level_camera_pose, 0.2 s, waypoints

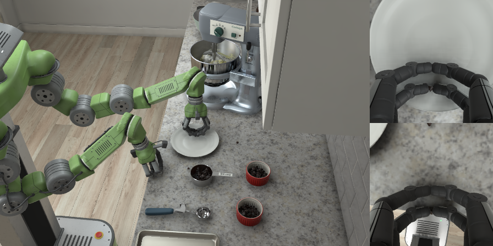R -140 1131 1015, 31 95 2, 5 0 -100, 0, tips 19 -6 132, 18 5 133, -18 9 132, -18 -9 131. L 15 1126 1211, 1 97 -24, -100 0 -6, 0, tips 18 6 132, 18 -6 133, -18 -11 131, -18 10 131. Camera 1136, -2 66 75, 100 3 0
R465783504531595502505500400000t500500500i500500500m500500500r500500500 L504782553501597476400500494000t500500500i500500500m500500500r500500500

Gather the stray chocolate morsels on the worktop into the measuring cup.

R467780504531595502505500400000t500504498i500495498m500497499r500503499 L504780552501597476400500494000t500497498i500506497m500504498r500496498
